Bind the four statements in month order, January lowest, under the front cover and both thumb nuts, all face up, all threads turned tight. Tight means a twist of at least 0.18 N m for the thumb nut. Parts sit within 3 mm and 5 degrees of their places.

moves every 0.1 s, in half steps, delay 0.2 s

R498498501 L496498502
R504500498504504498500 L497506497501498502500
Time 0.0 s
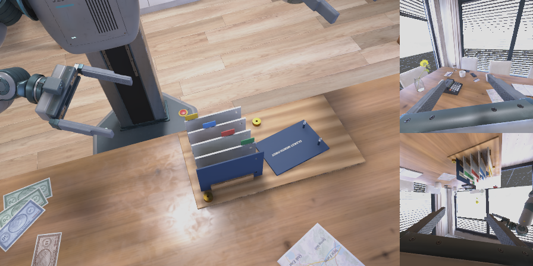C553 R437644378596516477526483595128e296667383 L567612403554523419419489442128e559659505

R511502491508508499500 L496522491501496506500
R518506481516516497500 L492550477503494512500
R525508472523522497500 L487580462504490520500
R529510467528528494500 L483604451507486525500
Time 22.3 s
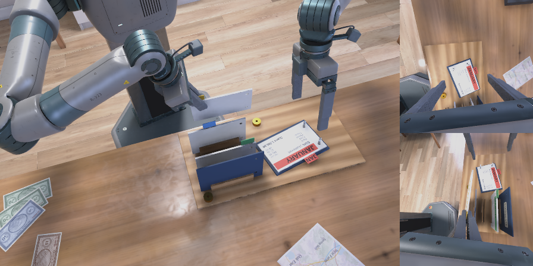C553 R482669396533591527515523404004e380635365 L549679392502597477523477405128e583637480

R554460478545516502500 L465392496464532494500
R556460477544516500500 L466392498465532496500
R555460476544516500500 L468396497467532495500
R555458476544516500500 L473414499472526497500
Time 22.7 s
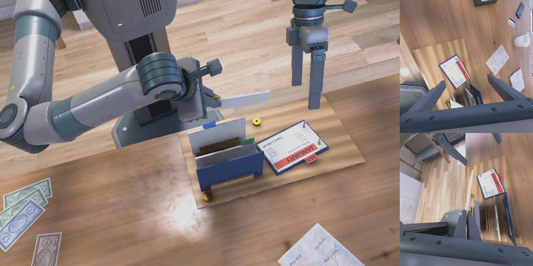C553 R493662392535580549505550414004e390637366 L543659391499589455502455411128e586631488

R555458476544516500500 L480438500479518498500
R553458476542516501500 L485462500
R551460477540514502500 L491480500494506501500
R540468482533512501500
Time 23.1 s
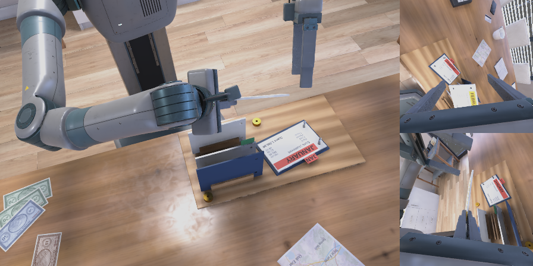C553 R501656388539567563499569427004e396639367 L540648391494583444491444418128e587630491

R527476488524508500500
R515486493513506501500
R505490498
R502494499
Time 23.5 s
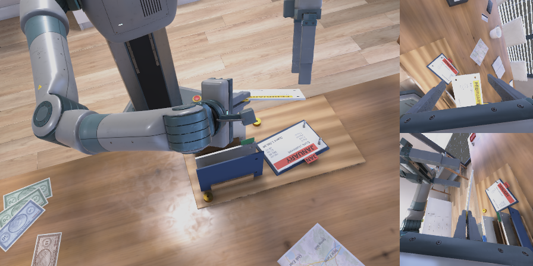C553 R508651385543555572494581442004e405640370 L539646391493582443490443419128e587629491

R500496500502500499500
hold
hold
hold
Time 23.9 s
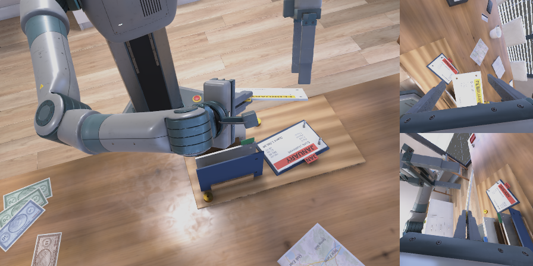C553 R509651384543554572493582443004e406639370 L539646391493582443490443419128e587629492

hold
hold
R495498502
hold
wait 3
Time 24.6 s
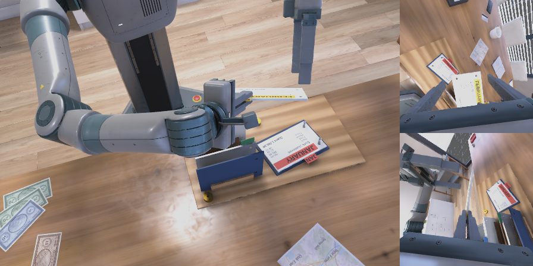C553 R509651384543554572493582443004e406640370 L540646391493582443490443419128e587629492

L496504495
L495514489
L493530479501500497500
L492540473
L493538475
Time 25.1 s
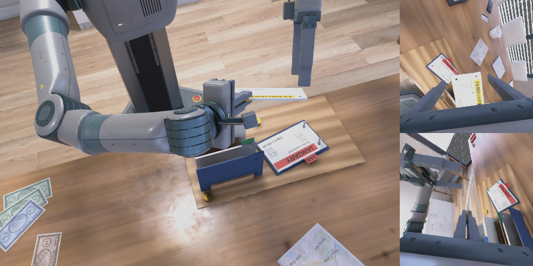C553 R509651385543554572493582443004e406640370 L539648390493582443490443419128e587630491

L494528481e498514490
Re502494499 L495514489e498504495
L496506495
hold
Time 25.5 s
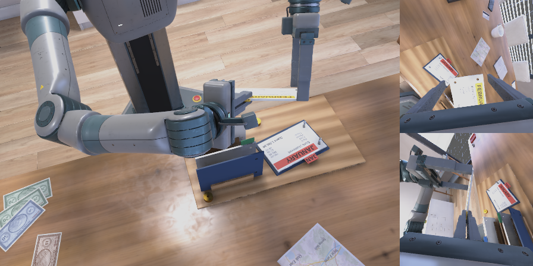C553 R509651384543554572493582443004e406640370 L539654386493582444490443418128e586633488

hold
hold
L498498501500500500460
L498498501500500500460
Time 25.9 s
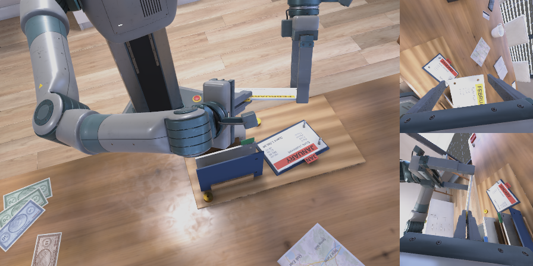C553 R509651385543554572493582443004e405639370 L538655385494582443490443418128e586633488

L498498501500500500460
L496498502500500500490
R496498502500500500520 L496498502500500500490
L496498502500500500490
hold
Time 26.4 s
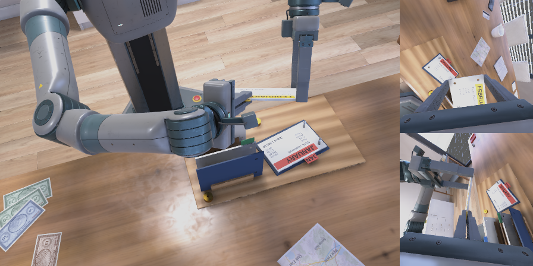C553 R509651384543554572493582443004e405639370 L539655385493582444490443418104e586633488

hold
R496496500 L498496501
R488488488
R479474472
R465456446
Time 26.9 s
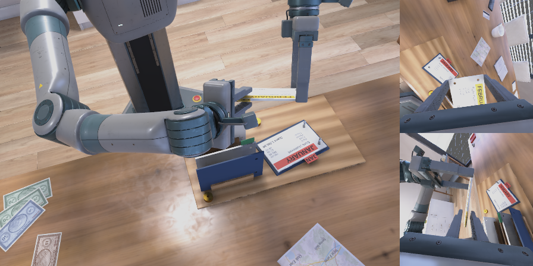C553 R509651384543554573493582443024e405639370 L539655385493582444489443418104e586633488

R452444427497500499500 L496498502
R443462431484496498500 L502506504503496501500
R442492449471490498500 L507518506509490500500
R448522473457486497500 L517536510519482503500
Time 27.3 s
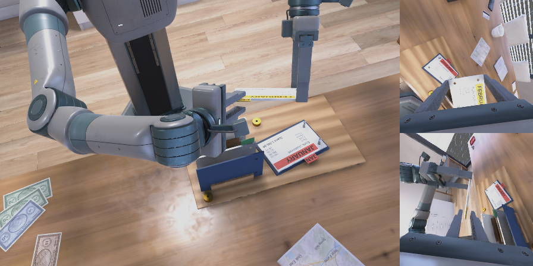C553 R503644375543554572493582443024e405634369 L539655385493582444490443418104e586633488

R456540489453484497500 L524552514526476504500
R462548497451484498500e456490489 L530562517531472506500
R462550499453484497500e454496490 L532568518533470505500
R464550498453484497500 L535568519536468506500
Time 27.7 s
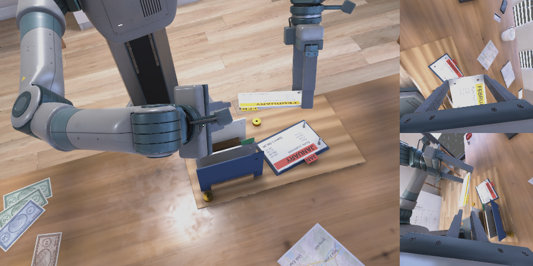C553 R495648370539569561499566425024e399630367 L542662387497588452499452412104e586633486

R462550499453484497500 L533568520536468506500
R464550498453484497500 L531568521536468506500
R464548498453484497500 L531568521535468504500
R464548498453484497500 L531570521535468504500
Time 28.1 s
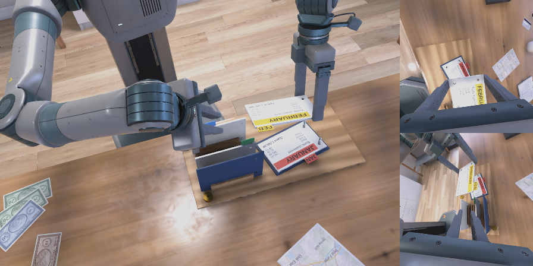C553 R490656370535583543508543410024e391630366 L548673390501596471517471406104e584635482

R466550498453484497500 L530572519533470505500
R467564499453486499500 L525582517530474504500
R471576500458486499500 L520588515526478504500
R478576501471490500500 L514580511516486502500
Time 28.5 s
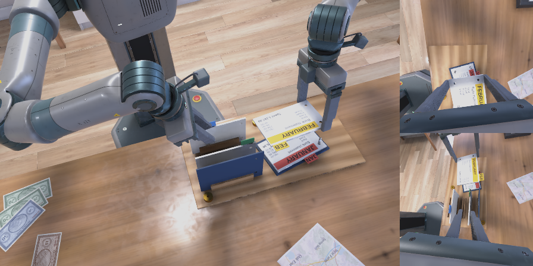C553 R484665369534592521517516403024e382631365 L554686393501600491535491407104e582638477

R487562499484494498500e478526501 L507562506
R494540501e487520501 L502538504
R496520502
hold
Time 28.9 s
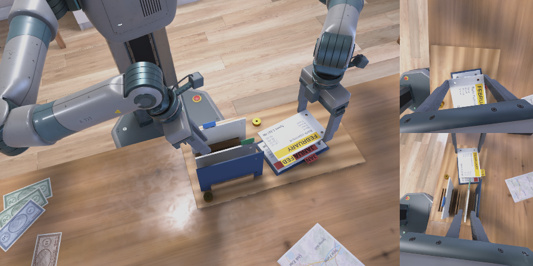C553 R481677369534594508522500402024e377635365 L556699394500600500542500409104e580643475

hold
hold
hold
hold
hold
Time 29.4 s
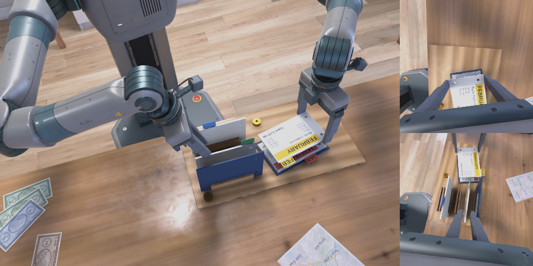C553 R481679369534594508522500402024e376637365 L556700394500600500542500409104e580644475

R500498500
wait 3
R499512503 L496502502500498500500
R499528503 L496508502
R499554503 L498514501
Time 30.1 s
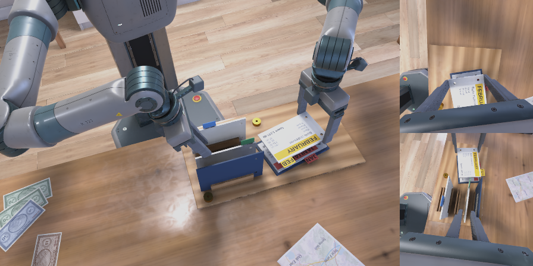C553 R481679369534594508522500402024e376637365 L556700394500600500542500409104e580644475

R500570500 L497516499502500499500
R498568501 L498518501
R498554501500500500500 L498520501
R498532501 L498520501
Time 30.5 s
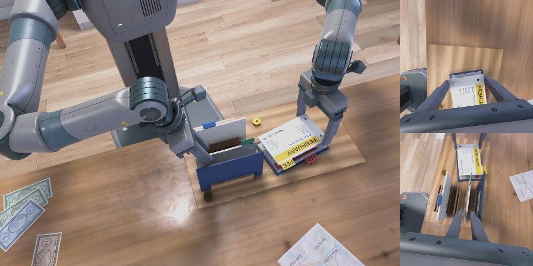C553 R482688369533594508522500403024e376641365 L556703394500600501543500410104e580645475

R499516503500500500476 L498516501
L498512501
hold
R498500501 L499502503
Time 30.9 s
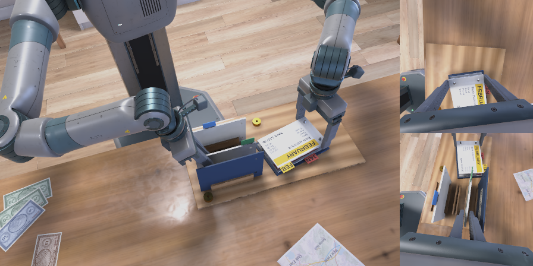C553 R482694369533594508522500403004e375645366 L556707394501600501543501410104e579647475

hold
hold
hold
hold
hold
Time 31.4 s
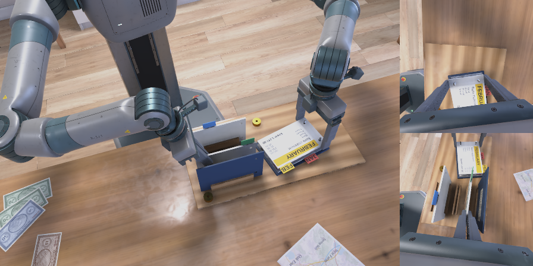C553 R482694369533594508522500403004e375646366 L556707394501600501543501410104e579648475

L498502501
L498506501
L498510501
L498510501500500500514
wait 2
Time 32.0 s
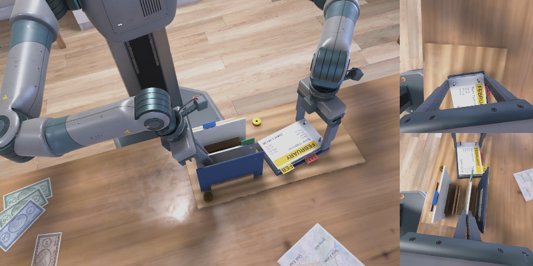C553 R482694369533594508522500403004e375646366 L556709394501600501543501410104e579648475

hold
R498496501 L498496501
R498484501 L498482501
R498462501 L496460502497500499510
R499426503500500500500 L489424500493506499500
